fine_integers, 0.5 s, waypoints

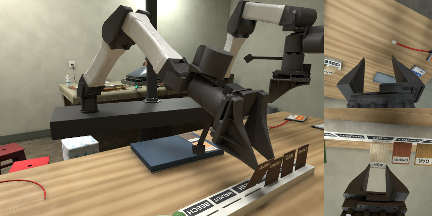R 666 -61 88, 92 16 -35, -16 99 4, 44. L 418 255 136, -2 -1 -100, -58 81 1, 75. Camera 907 -347 254, -90 38 -22, 39 92 0
66638,-6071,8753,-1265,19274,1390,4369,41813,25484,13632,9504,-29728,-19,7500

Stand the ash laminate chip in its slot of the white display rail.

66785,-6132,8274,-1248,19274,1378,3369,41805,25498,13610,9500,-29733,-20,7500
